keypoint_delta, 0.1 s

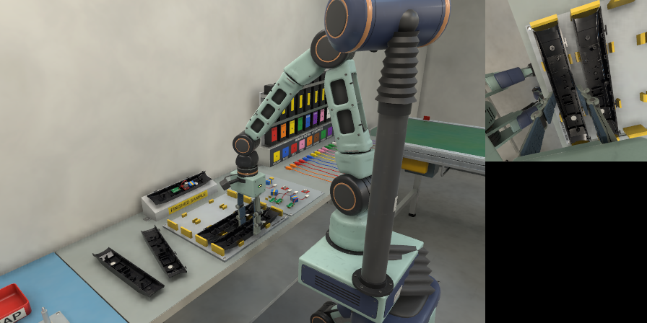R 1 612 985, 0 100 0, -74 0 67, 49. Base. Camera 1448, -1 37 93, 100 3 0

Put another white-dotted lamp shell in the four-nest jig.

R500500500507500494494500506 B500500500
